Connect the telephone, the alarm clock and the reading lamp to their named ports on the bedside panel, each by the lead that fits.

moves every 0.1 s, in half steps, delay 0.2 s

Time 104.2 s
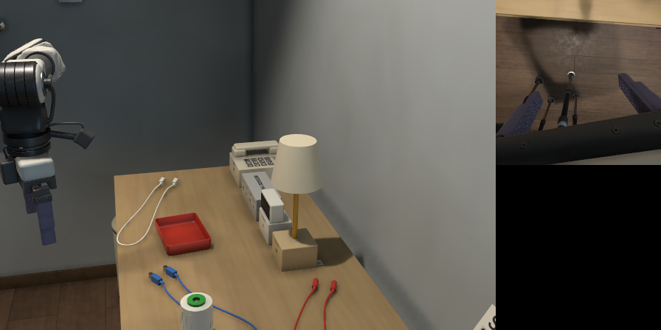C522 R417612465500600500549500413110e393567551

hold
B502502499
B507505497
B513511493
B521517489
B528523486
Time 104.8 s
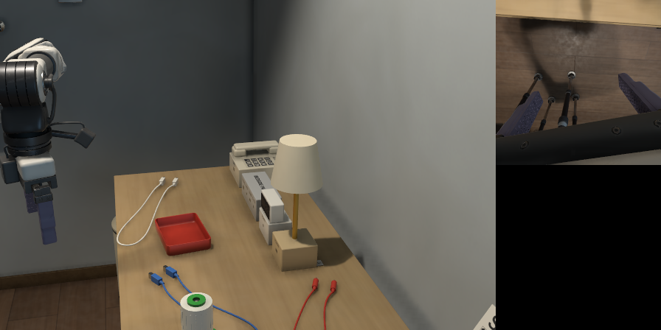C522 R418612466500600500548500412110e394567551

B534528483
B540532480
B545536478
B549539476
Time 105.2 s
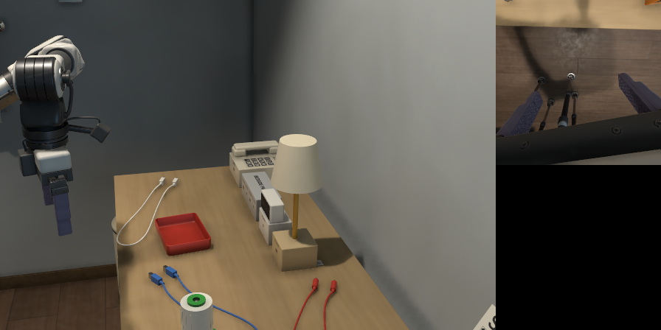C522 R423612474500600500545500411110e401567559

B551542474
B554543473
B555544472
B556544472
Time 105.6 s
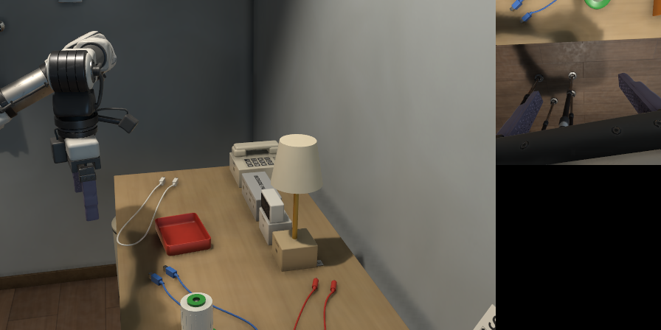C522 R432612487500600500538500408110e415567573

B555544472
B553543474
B550541475
B547538477
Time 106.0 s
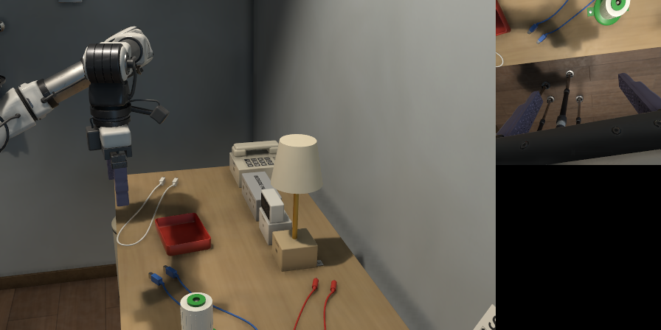C522 R443612501500600500531500405110e433567588

B543534479
B537530481
B531525484
B525520487
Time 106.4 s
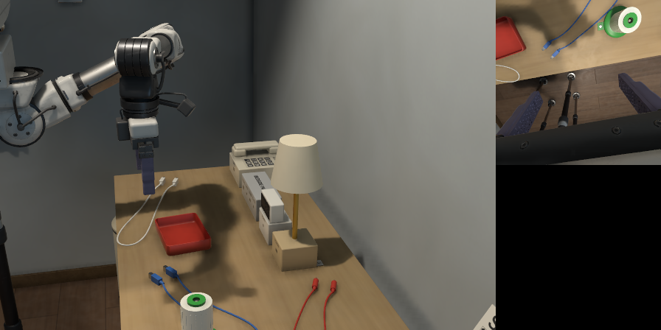C522 R453612512500600500525500403110e450567600

B518515491
B511509494
hold
hold
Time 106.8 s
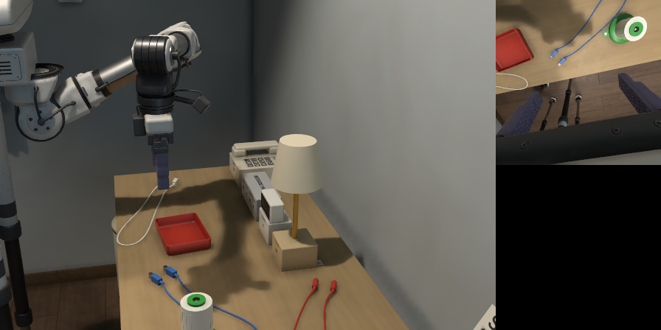C522 R459612517500600500522500402110e459567606

hold
hold
hold
R501506502500494500460
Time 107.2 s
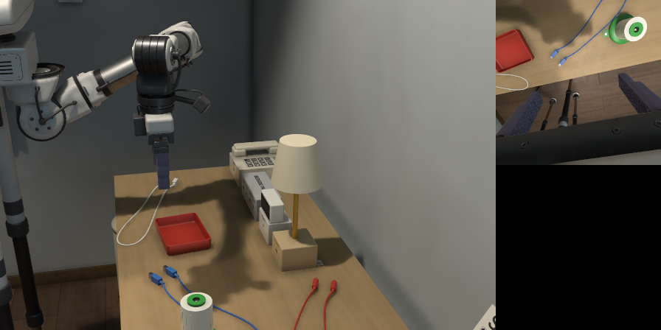C522 R459612517500600500521500402110e460567606

R500516504502484499460
R500532512502468499460e508524507
R500546516503452496460e510530510
R500562521503438496460
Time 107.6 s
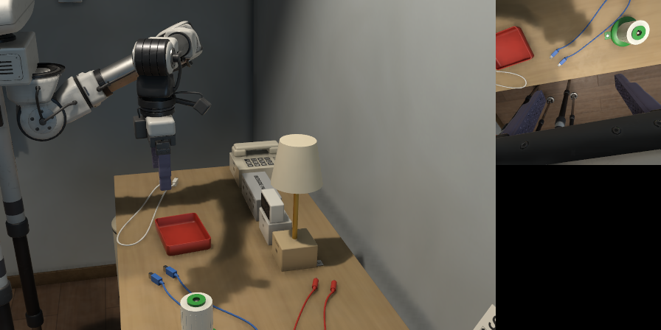C522 R459614517501600500528500404093e460567606

R499570523504428495465
R497574524504424495500e505526513
R497574524506422494500e510534510
R498576526505422497500
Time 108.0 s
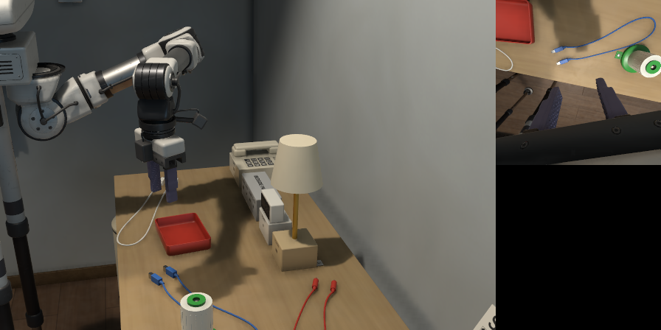C522 R459624521502600503562501421050e461570609

R499576528505420497500
R498576526505420497500
R500576525506422499500
R499576523506422499500
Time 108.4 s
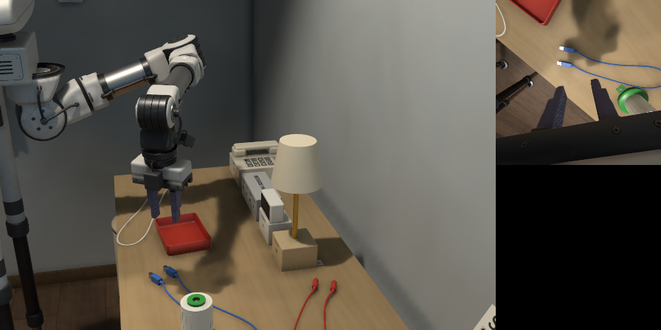C522 R458642527502600508596501472036e462575611

R498574526507422501500
R498572529507422501500
R500570532507424501500
R498562533505432502500
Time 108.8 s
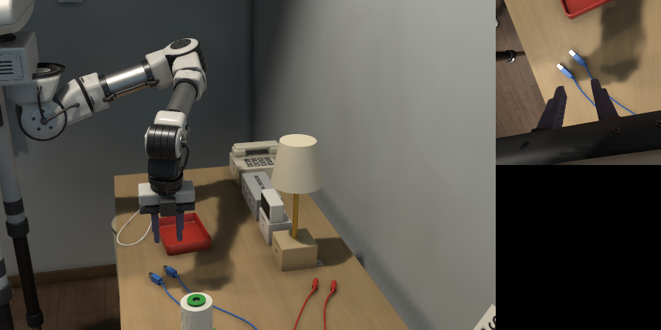C522 R458657532496599513597501525036e463578612

R499550530503442501500
R499532523503458501500
R499520514503474501500
hold
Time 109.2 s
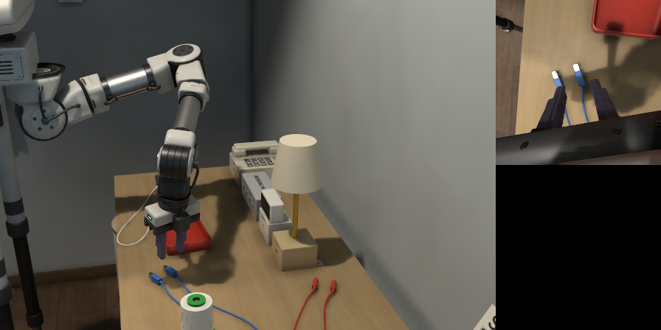C522 R458668538489599512576500565036e463582616

R501504502500496500500
hold
hold
hold
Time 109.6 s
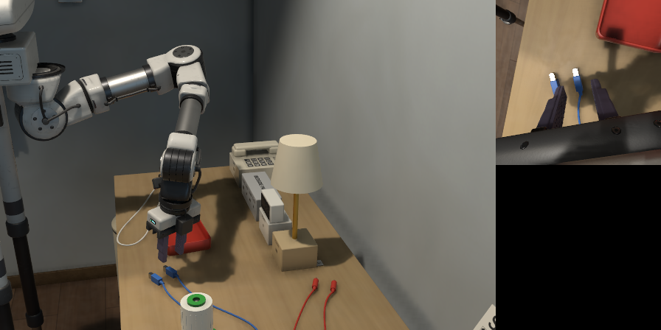C522 R458670539487598512570500571036e463583617

R500502500496502505482
R501504502488502511500
R503510501476502522500
R504514500467502532500
R504516500463502536500
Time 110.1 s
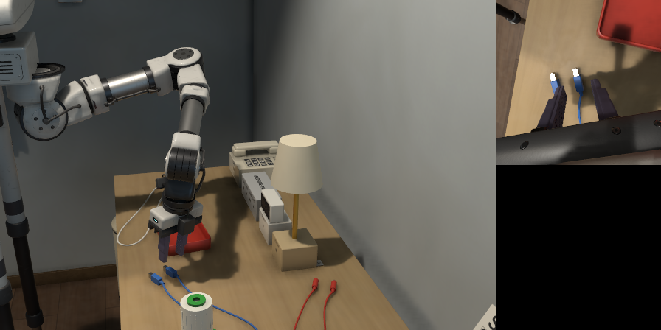C522 R458671539483598507571507570030e462585619

R504518500467502535500
R503520501479500523500
R500522500
R498514501
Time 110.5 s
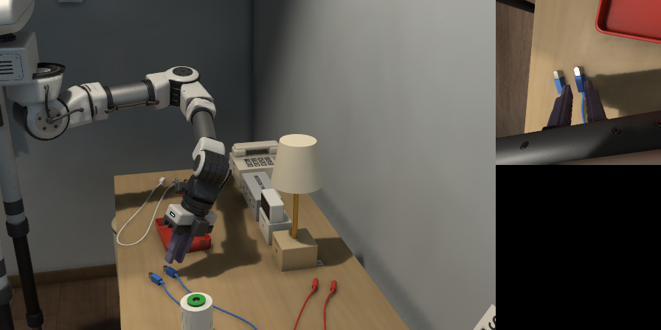C522 R459674539460590485566540564018e458599631

R500506500500500500500
hold
hold
hold
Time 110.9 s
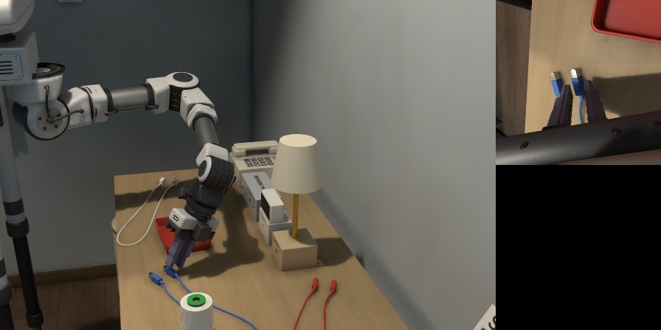C522 R459676539458589484565542563018e457603633

R500502500
R500508500
R500512500
R500512500
R500512500
R500512500
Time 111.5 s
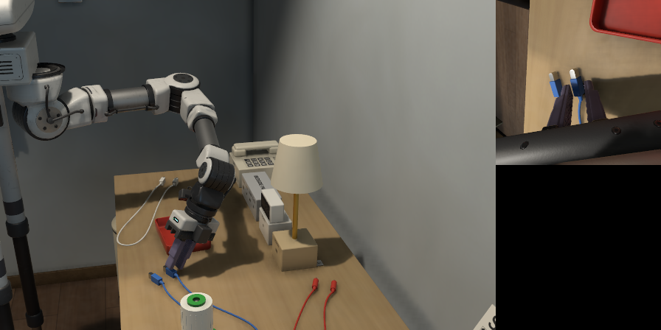C522 R459677539458589484565542563018e457604632

R500500500
hold
hold
hold
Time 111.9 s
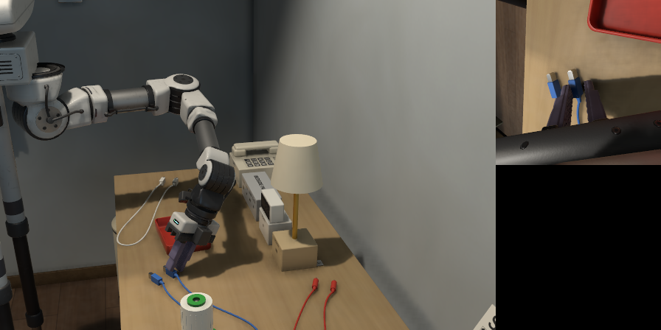C522 R459678539458589483565542563018e457605632

hold
hold
R497504499
R495506496
R493506492
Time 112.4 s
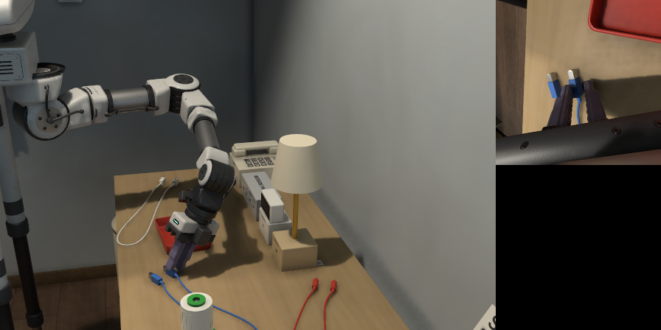C522 R459678539458589484565542563018e457605632

R491506491
R491506491
R492508493
R492508493
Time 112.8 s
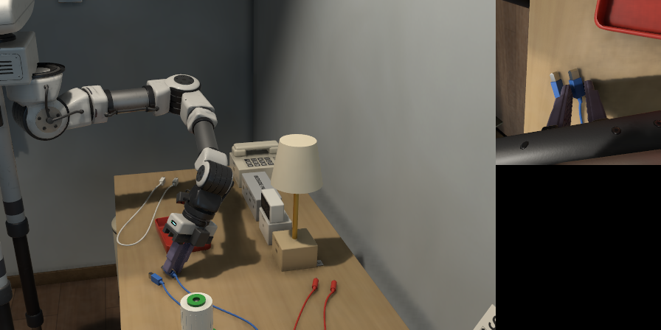C522 R458679538458589483565542563019e458605632

R494506494500500500496
R494506494501500497500
R494508494506500494495
R495508496515502485500
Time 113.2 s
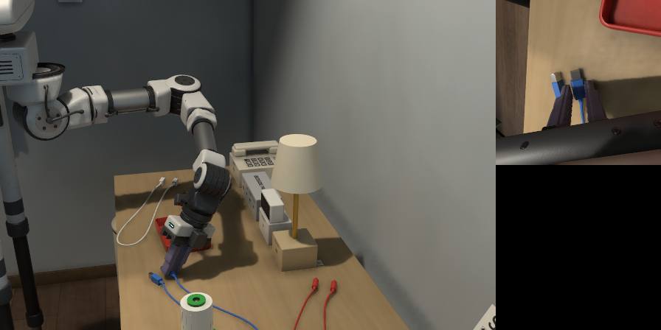C522 R457679537459590484565541564018e458605631

R496508497521502477500
R498510496527500471500
R499510498531500469500
R500512500527500471500
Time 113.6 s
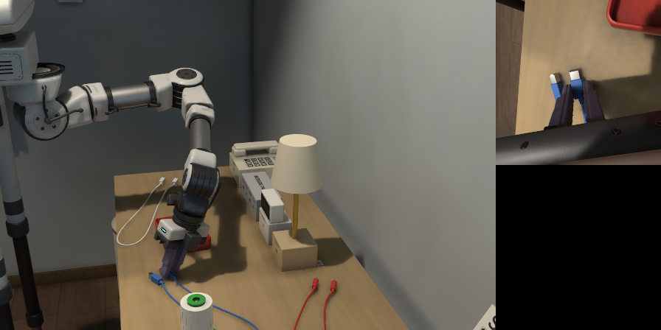C522 R456680536470595495570526567016e461599626

R500514500520500478500
R501514502511500487500
hold
hold
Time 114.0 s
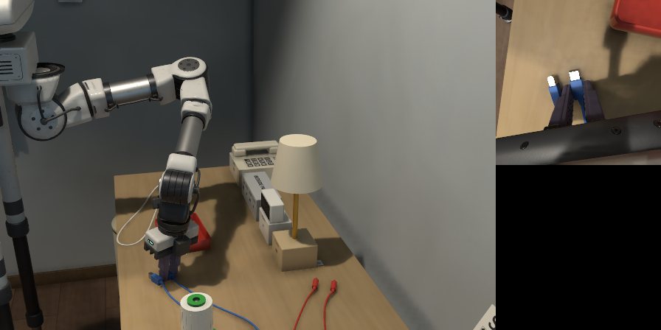C522 R456681536486598510572503570016e465590614

R501508502500500500492
R501508502500500500492
R501508502500500500492
hold
R501506502
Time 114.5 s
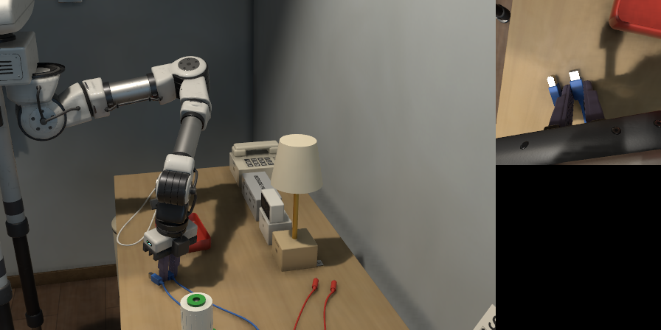C522 R456682536488599512572500569016e465589612

R501496502
R501480502502504499500
R501450502500510500500
R506426506500518500500
R528422526501532502500
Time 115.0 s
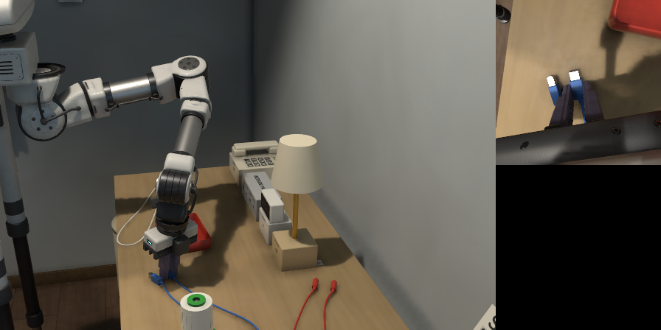C522 R456680536488599512572500569015e465588612

R550434550501550502500
R571460570501560502500
R579482582500566500500
R584496586500568500500
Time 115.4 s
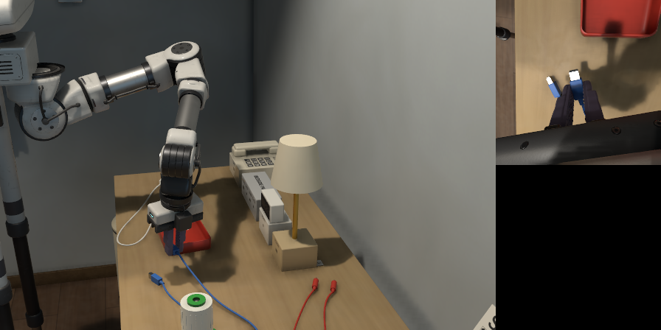C522 R461666541491599515586500551015e461580618

R582498590500568500500
R571498596502568499500
R558500601502570499500
R539500608502570499500
